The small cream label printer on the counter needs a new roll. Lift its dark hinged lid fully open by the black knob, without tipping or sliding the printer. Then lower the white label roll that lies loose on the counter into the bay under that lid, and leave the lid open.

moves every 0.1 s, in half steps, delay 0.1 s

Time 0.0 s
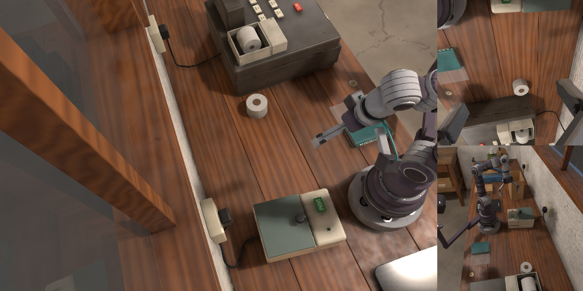C562 R539633324484596522410494457092e590608308

hold
R500500500500502500500
R496504497496506501500
R489510494491516505500
R480516488483528507500
R472524483476542508500
R465532478470556509500
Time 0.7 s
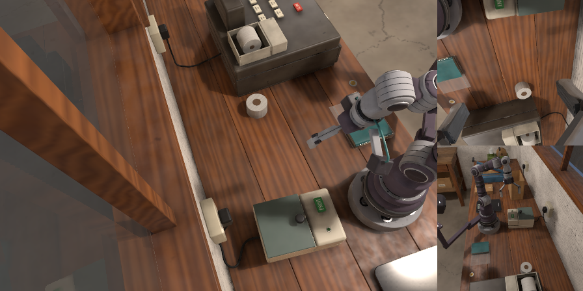C562 R537635323483597518406490467092e589608308

R458542471466568506500
R456550462465580502500
R455560454464590498500
R456566448466596494500
R461574443471600489500
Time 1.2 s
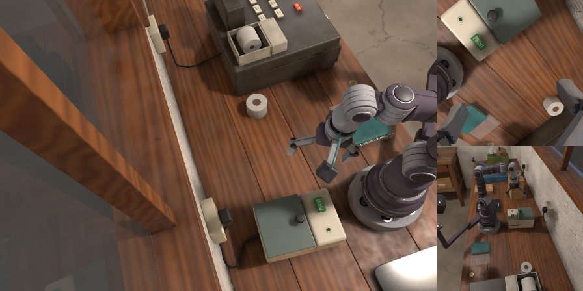C562 R529644316486599503403486520092e584607314

R466576439478602486500
R474578439482602485500
R481576442488596486500
R489574447494590487500
R494566452498580488500
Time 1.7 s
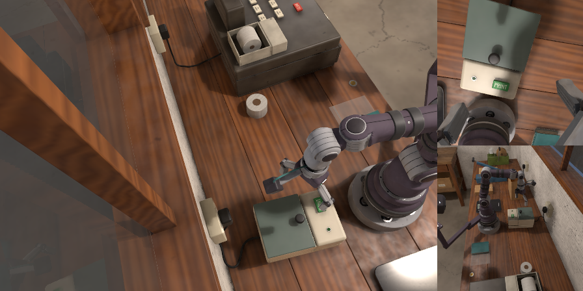C562 R523659304495600497438499578092e574608315

R498558461502568490500
R501546470503552492500
R501532480503538496500
R502520488502522498500
hold
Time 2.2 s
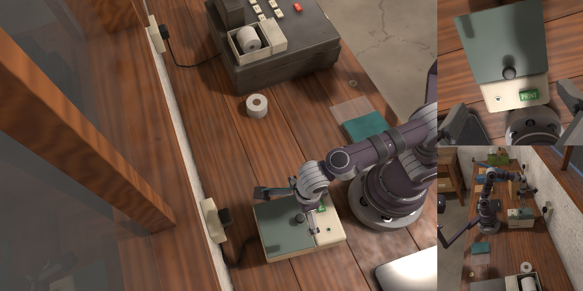C562 R523669298500600500474500597092e567609312

hold
R500500500500502500500
hold
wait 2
R500518500500500500485
R502538500500500500465
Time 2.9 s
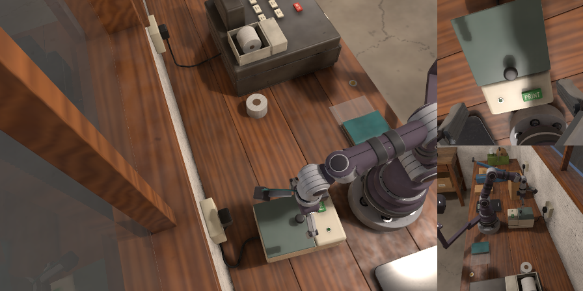C562 R523670297500600500477500597092e567609312

R504560501
R504570501500502500460
R502568500500502500460
R502558500500500500465
R502538500
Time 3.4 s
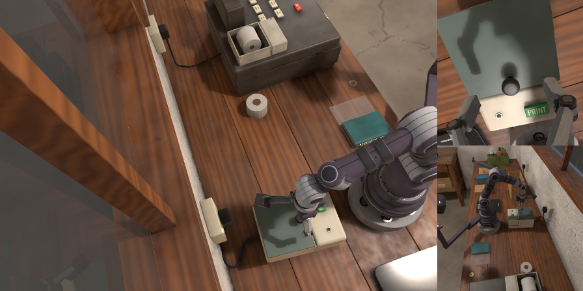C562 R524682297500600500478500598065e563611311

hold
R500508500
R500504500500500500476
hold
hold
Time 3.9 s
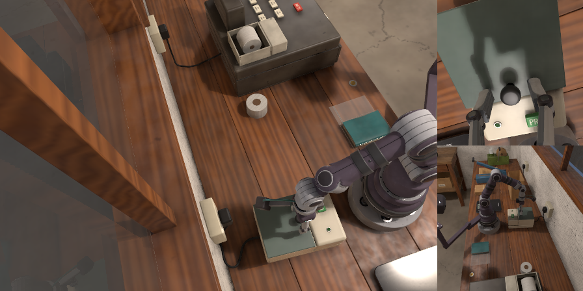C562 R524686297500600500478500598037e561612310

hold
hold
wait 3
R494484499499500504500
R490468496499500506500
R481452495498500510500
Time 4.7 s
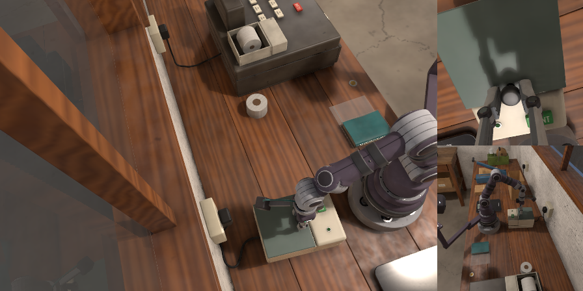C562 R524685297500600500478500598021e562612310

R473444493496500511500
R465444492496500513500
R457446491495500515500
R451450488497500516500
R445456487497500516500
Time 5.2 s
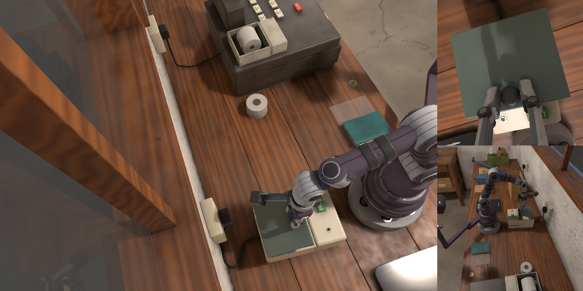C562 R519675296493600498478500598022e564611311

R442464486497500516500
R438470485495500515500
R434478485495500515500
R432486484495500515500
R432494484497500516500
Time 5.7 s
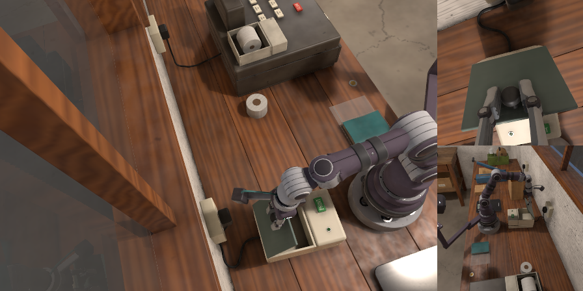C562 R507668294483598496478500598022e560613310

R432502484498500514500
R436510485498500514500
R443514486496500511500
R461512489
R479508494499500506500
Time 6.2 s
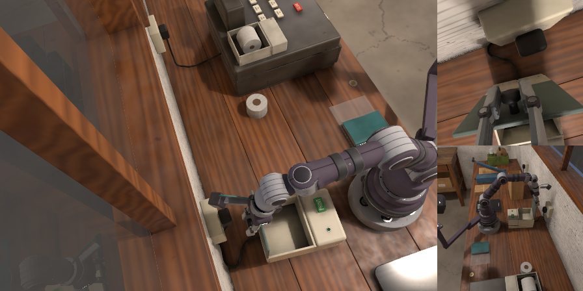C562 R494668291474596494478500598022e552618307

hold
hold
hold
hold
R500500498500500500513
hold
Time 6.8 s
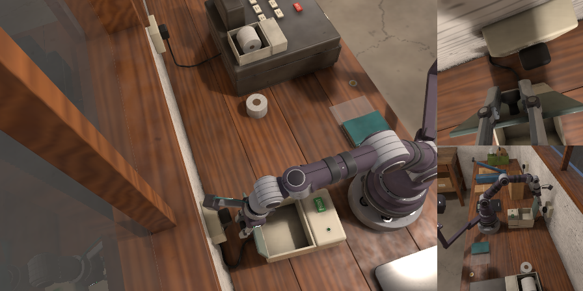C562 R492669290472596494478500598021e551620307

hold
hold
hold
hold
R502488502500500500505
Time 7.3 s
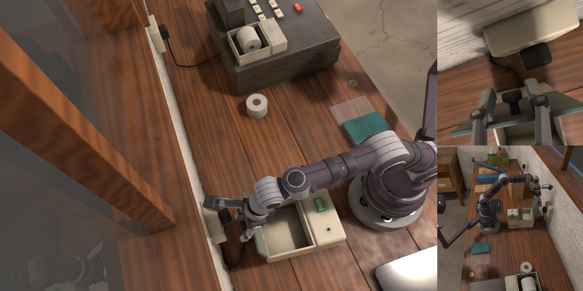C562 R492669290472596494478500598034e551620306

R506466503
R514438511500502500513
R525412522500506502500
R534422550501514506514
R542460586502526511500
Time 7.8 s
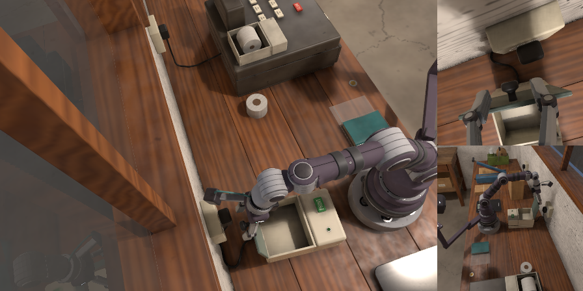C562 R494661292472596494479500598050e553618307

R545504615504534515505
R547534632506540515500
R546550638505542517506
R543556639506542515500
R541560641505542517506
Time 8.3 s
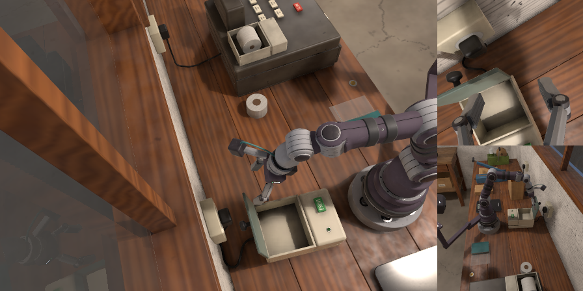C562 R502659312462593503500497600064e567609314

R537562642506544515500
R531564641507544517506
R527566640507544517500
R523568640507542517506e460514522
R519572639506542515500
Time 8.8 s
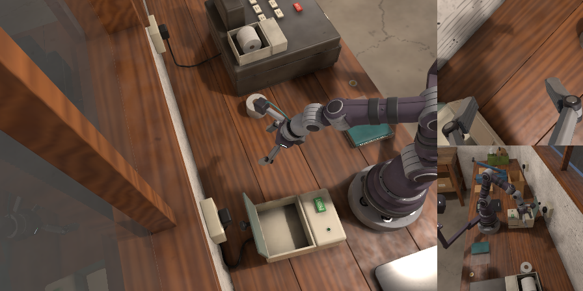C562 R508671340455587518530495595075e570608318

R515572640506540515506
R513574640506540515500
R509576637505540517506
R506576633505540517500
R504570620506536515503
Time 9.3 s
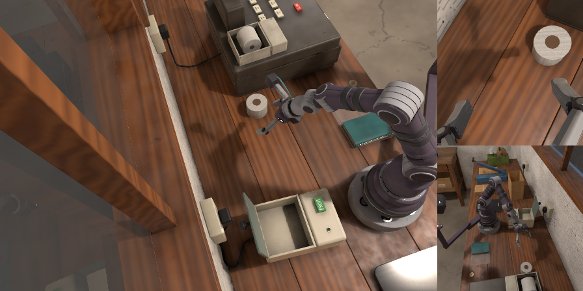C562 R510686368453582534555497584087e557615326

R502558598504528511500
R502542569505520509500
R502526539
hold
hold
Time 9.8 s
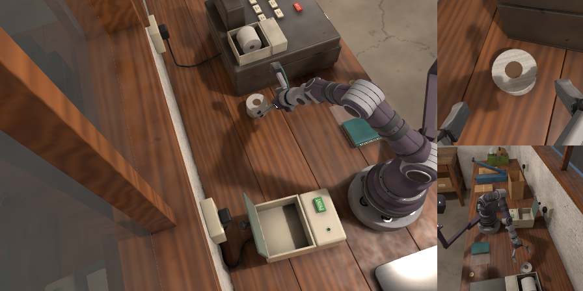C562 R511696386454577544569500572090e550626336

hold
hold
R492514509
R485530518
R475546528
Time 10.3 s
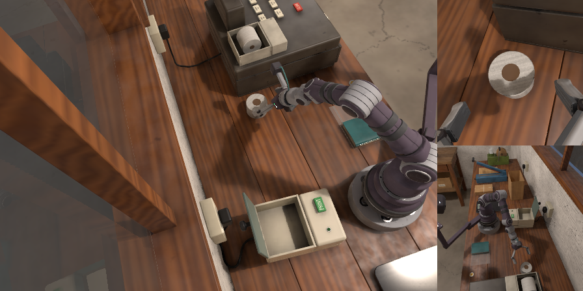C562 R510697387454576545570500572090e549627337

R470554531500500500496
R470554531
R473548526
R483532517
hold
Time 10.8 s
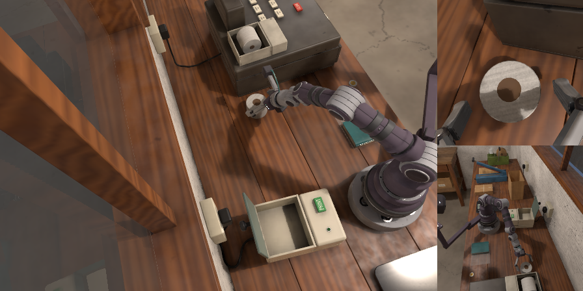C562 R505707393454577545570500572086e546638342

hold
R500502500500500500476
hold
R500500500
hold
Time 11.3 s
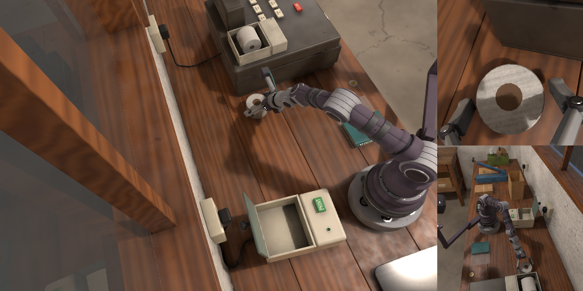C562 R504709394454577545570500572076e545641343

hold
hold
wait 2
R502478498
R503454496
R507422483
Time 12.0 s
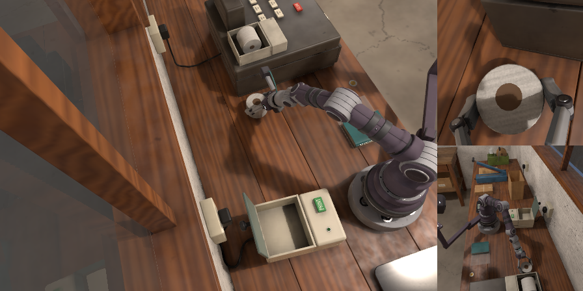C562 R504707394454577545570500572066e546640343

R510400465498498500500
R517400434498494498500
R522412406496492497500
R524432382496490497500
R526446371496488497500
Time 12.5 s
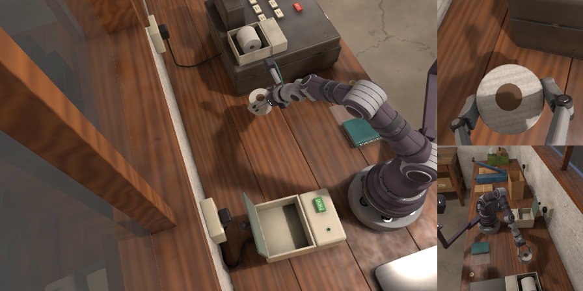C562 R507690383454577543568500573066e550624335

R527456363497488495500
R530460361497486495500
R528462359495486495500
R526466358495486495500
R524468356497486495500
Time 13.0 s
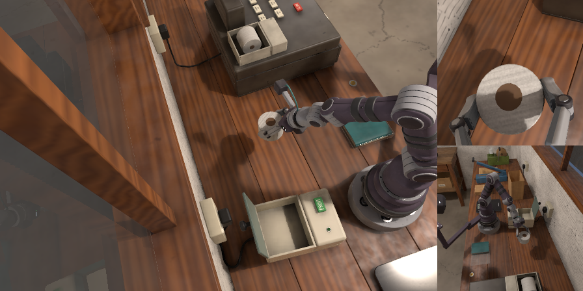C562 R512680356452579538561500579066e563611321

R520472355497488495500
R517478355497488495500
R513484354497486495500
R507492353497486495500
R501500352497486495500
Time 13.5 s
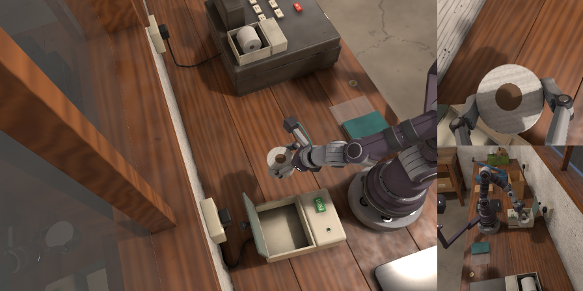C562 R516676327452582532554499584066e575607315

R494512355497488495500
R489520362497488495500
R485524384496490497500
R487522411496492497500
R491516444
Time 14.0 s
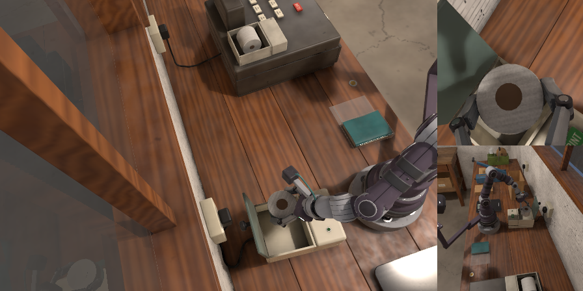C562 R514678301452583527548499588066e568610307

hold
R498504488498498500500
hold
hold
hold
R500520500
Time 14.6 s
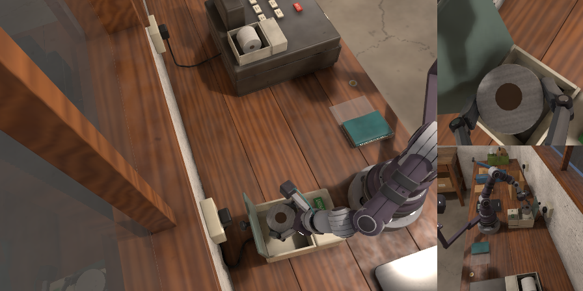C562 R513680296452584525546500589066e565611304

R500542500
R500562500
R500574500
R500572500
R502566500
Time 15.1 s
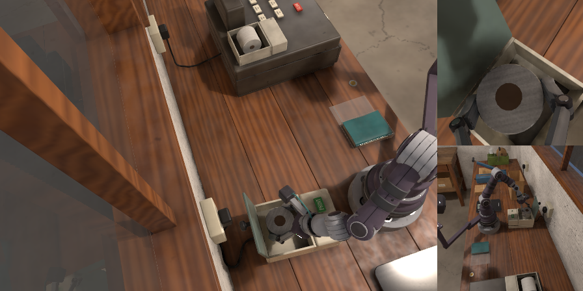C562 R513688296452584525546500589066e561614301

R505552497
R509538495
hold
R504510499
hold
